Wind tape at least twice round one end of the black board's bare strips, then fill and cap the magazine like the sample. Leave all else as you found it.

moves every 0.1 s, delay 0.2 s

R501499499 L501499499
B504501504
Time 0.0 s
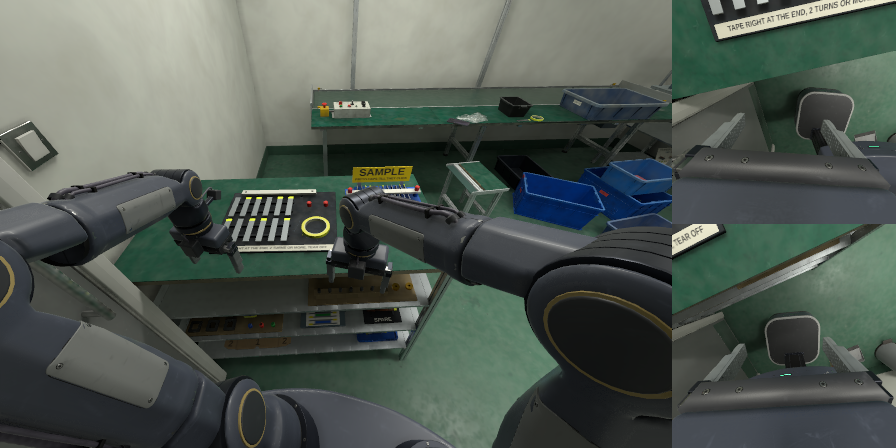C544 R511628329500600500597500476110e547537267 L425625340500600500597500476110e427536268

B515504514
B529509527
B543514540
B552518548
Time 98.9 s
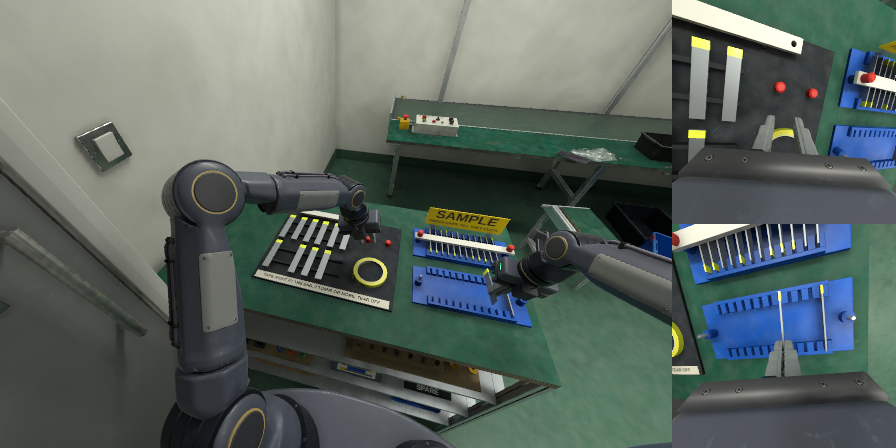C544 R600641331494597523596513473002e600547249 L520643378527594519595477480027e450555320

R510499496500499494500 L478504518508502510500
R505499497 L488502509504501506500
L492501505502501503500e500503503
L496500502501501502500e498502503
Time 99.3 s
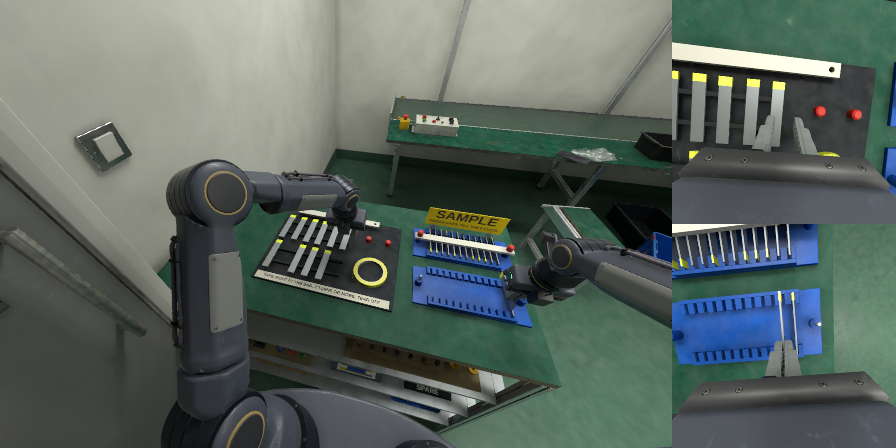C544 R608641329505597523597500477002e598545247 L508646388511594532597497474027e452554320

L498500500
hold
L499500499
R500499499
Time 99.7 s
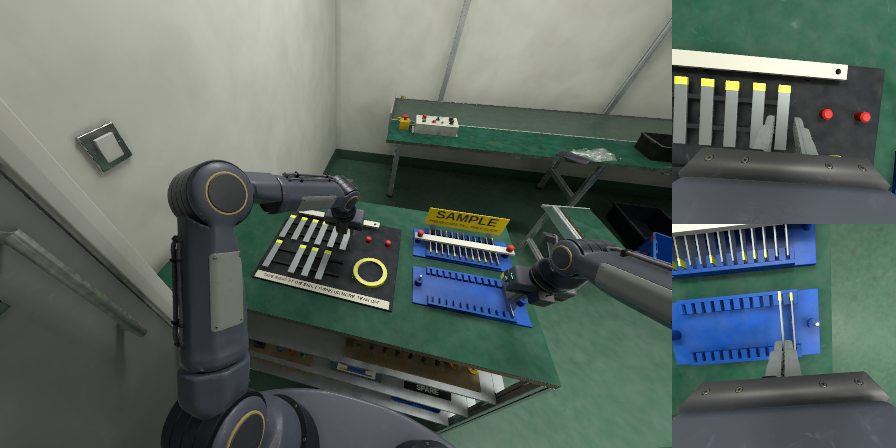C544 R609641329505597523597500476002e598545247 L507646389509594533596500473027e452555320

hold
R500500500
R499505500
R500510500501499499500
R500513500500499499500
R500514501499500500500
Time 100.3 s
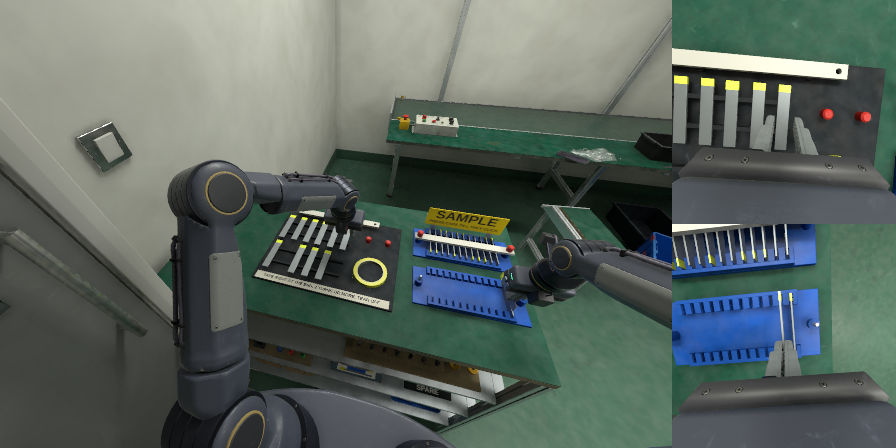C544 R609642329505597523597500476002e598545248 L507647389509594533596500473027e452555320

R499514502
R500512503
R500509502499500500500
R500505502500500500500 L499500499
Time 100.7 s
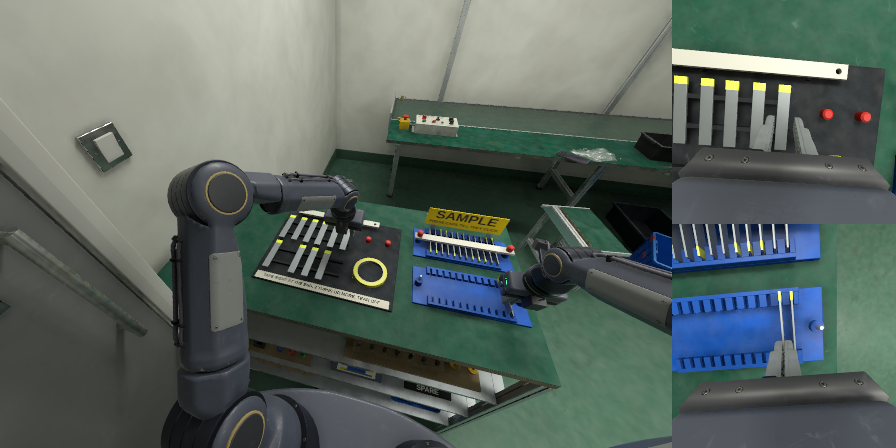C544 R609648329505597523597500477002e601548251 L507647389509594533596500473027e452555320

R500505501503500499500 L498507499
R500505500506500499500 L498515499
R499505499507500498500 L498518500
R499505498507500498510 L499516500501499500473
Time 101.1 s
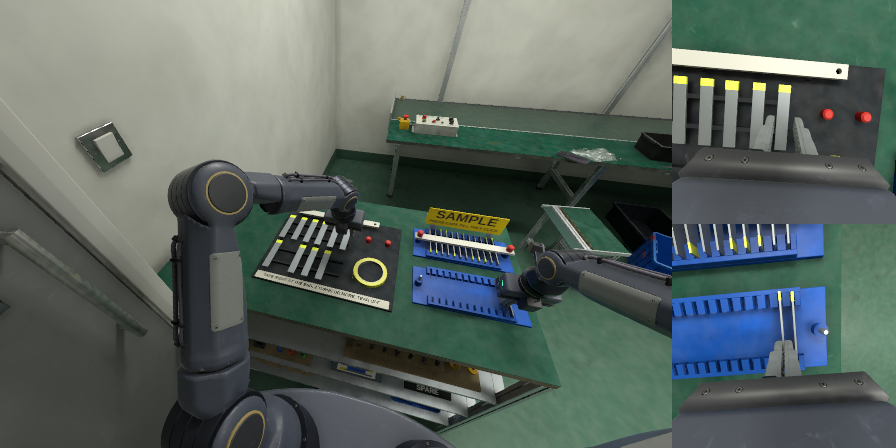C544 R609652330506597523597500477002e602549253 L507648389509594533596500473027e452555321

R499503498504500499507 L499509499
hold
hold
hold
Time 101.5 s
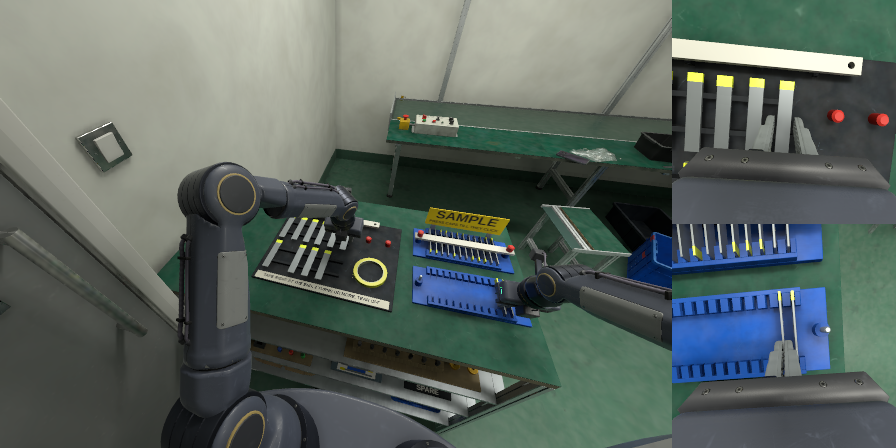C544 R609654330508594533597500477002e601548251 L507654389509594533597500474027e454557323

hold
R499498499 L499497499
R499492499 L499487499
R499486499 L500475499500502500500
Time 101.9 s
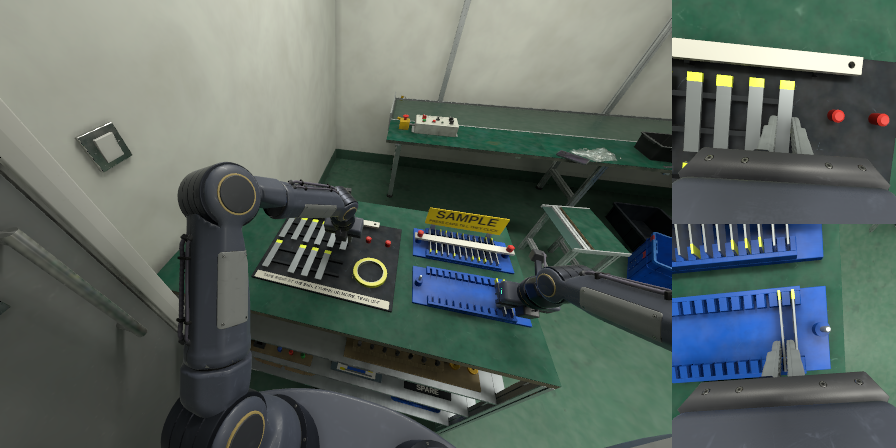C544 R609654330508594532597500477008e601548251 L506654389509594534597500474019e454557322

R497478500500499501500 L505465497499509500500
R494474502500499503507 L511463494499519501500
R485475509499496507500 L520474489500532501500
R474480514499493512500e509507501 L528487486501543500500
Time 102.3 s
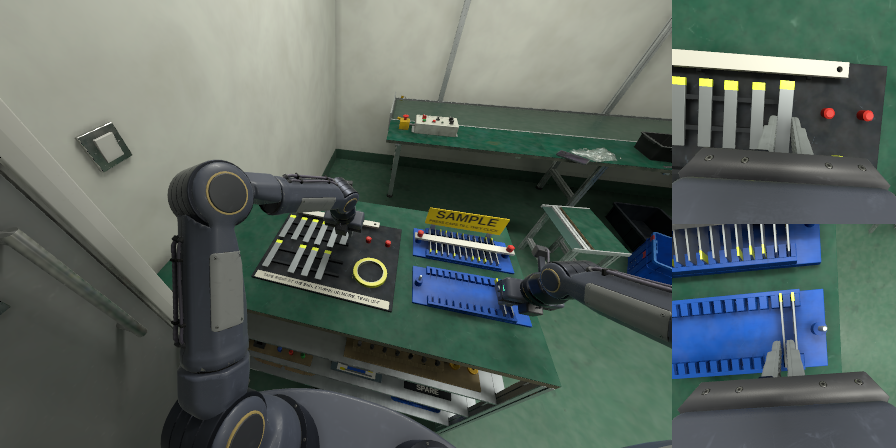C544 R609649330507595532597500477008e599546249 L507646389510594533595500469019e452555320

R466486519499491516500e516513508 L531498484502549499500
R462489521499490518500e519517513 L531498484505551498500
R459490523500489519500 L531498483507550497500
R459490522500489519500 L531498483509549495500
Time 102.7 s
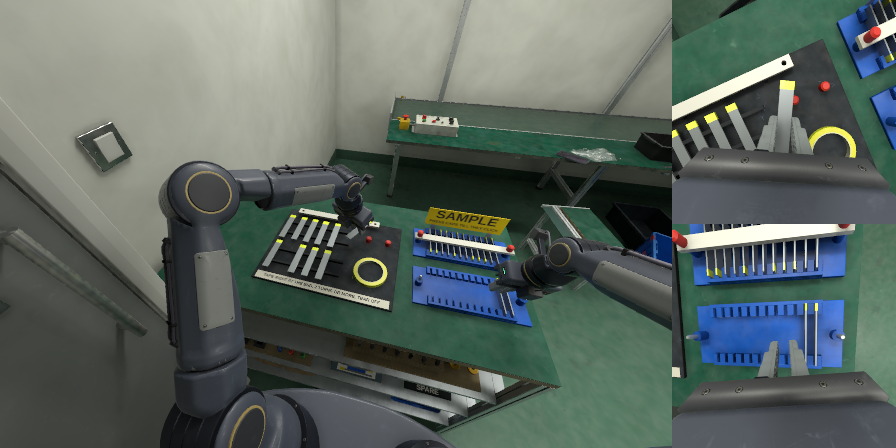C544 R600641336490595531598515485015e602548248 L518639384525594523565501424019e446557322

R460490522501490519500 L531498483512548493500
R460489522501490520500 L531497483514549491500e490531520
R461489521501490519500 L531497483516548490500e492535521
R463490520501490518500 L531497484518547488500
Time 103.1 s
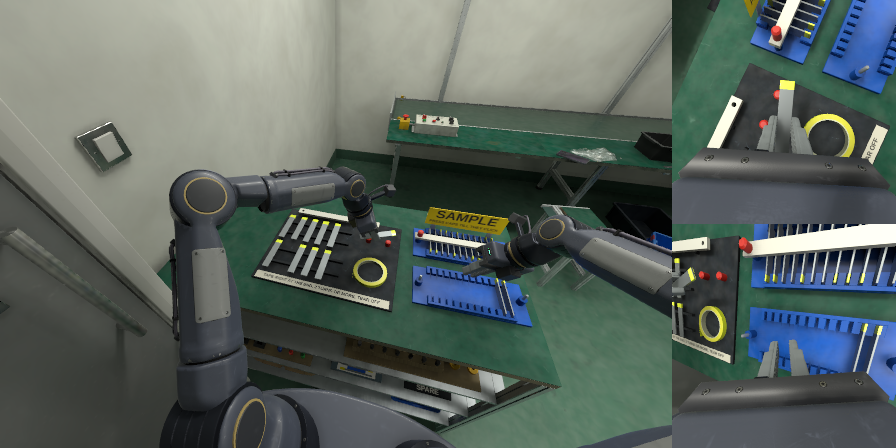C544 R583637345461588527591540500015e609556256 L530638377543590510501511401019e442566329

R469491516501492515500 L531497483520545486500
R476493512501494512500 L530497483521543485500
R482494508501496509500 L528496484521540485500
R488496506501497506500 L525496485520535485500
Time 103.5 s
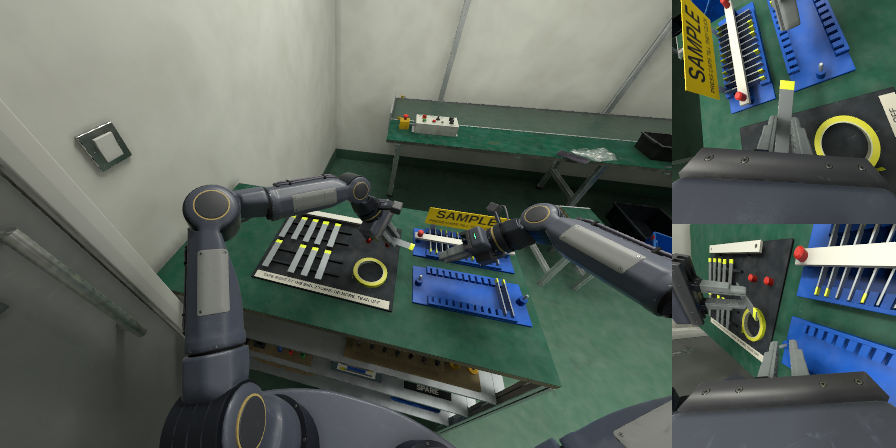C544 R569633353437575520578562512015e615567266 L544637371560580497445538426019e440580336

R492497504501498504500 L519497489516526487500
R494497502 L512498492512517491500
R496498501500500501500 L507499495507509495500
R498498500500500501500 L503499496504505497500
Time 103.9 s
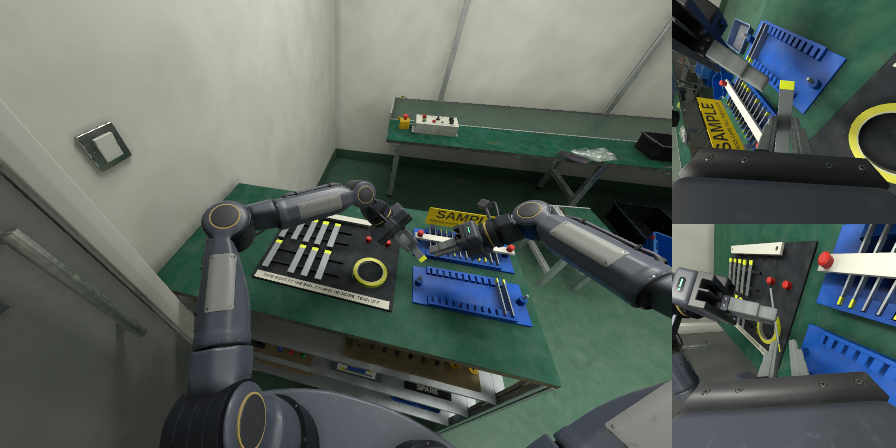C544 R564631356429569518571569516015e616571270 L553636366569570485429564469019e441594342

L502499498
R499499499 L500499499501501499500
hold
L499499499
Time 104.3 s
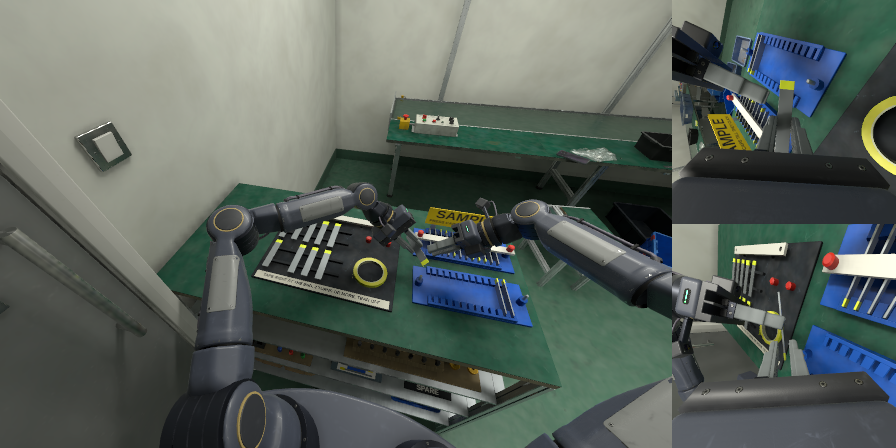C544 R563631357428567518569570516015e616572271 L556636364572567483431571485019e442597343

hold
hold
R494504501
R489508502
R486511502
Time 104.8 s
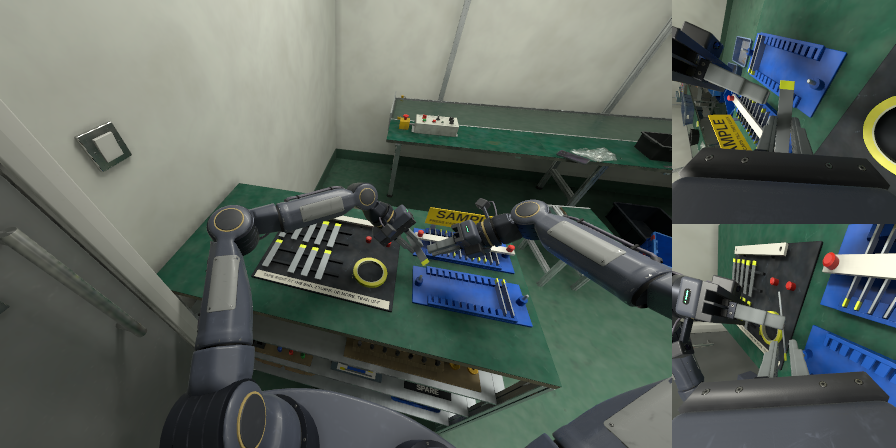C544 R562631357428567518569570516015e616572271 L556636364573567483431571485019e442597343

R487510501501499500485
R492506500
hold
hold
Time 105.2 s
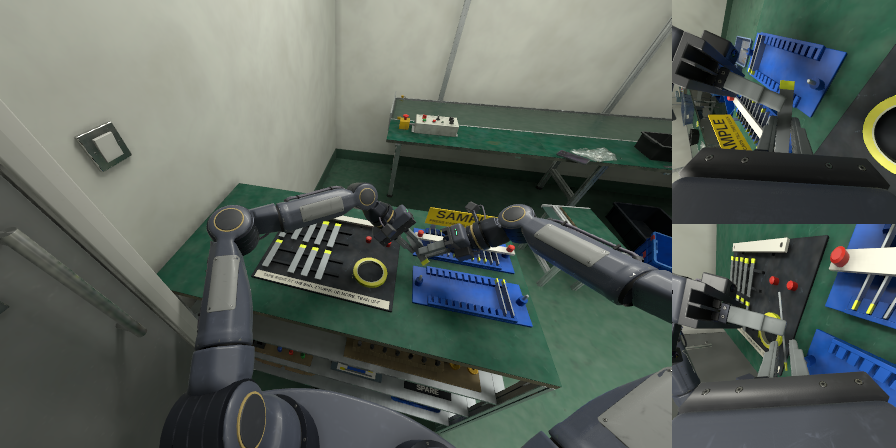C544 R557635358428567517569570517015e616573274 L557636364573567483431571485019e442597343

R499499499
hold
L499499499500500500510
L500499499500500500508
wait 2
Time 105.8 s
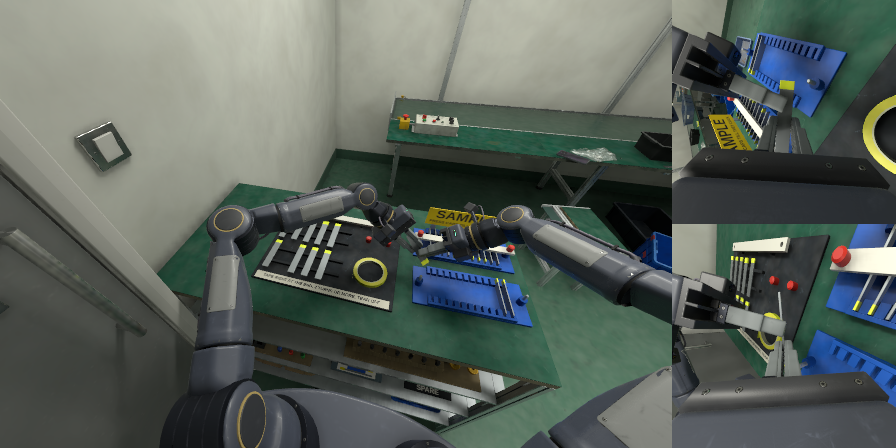C544 R557635358428567518569570517002e616574274 L556636364573567483431571485019e442597343

hold
hold
R501500498 L497499499
R510504494499502497500 L490495500498497502500
R521508488498504492500e502493488 L481493501494492504500
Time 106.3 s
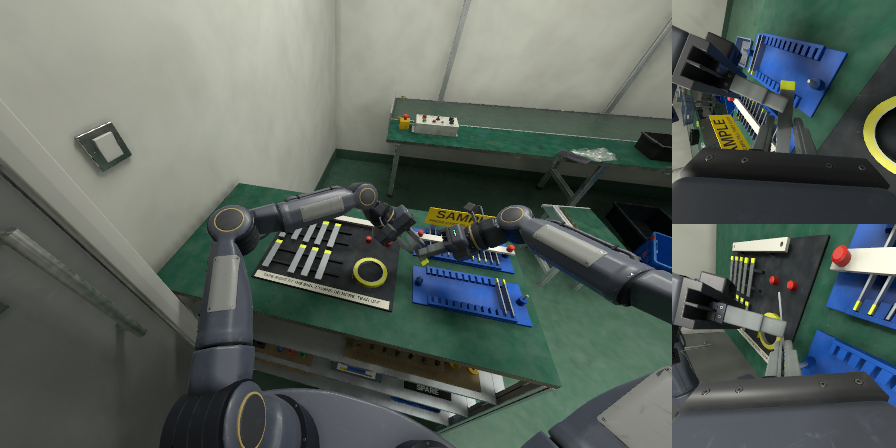C544 R557635358428567518569570517002e616574274 L557636364573567483431571485027e442597343

R537509478497508483500e495475476 L471497500487480510500
R550507469496512475500 L463504498480468515500e480465484
R559505462495514470500 L458507497477460517500
R560505461496515470500 L457509497477457516500
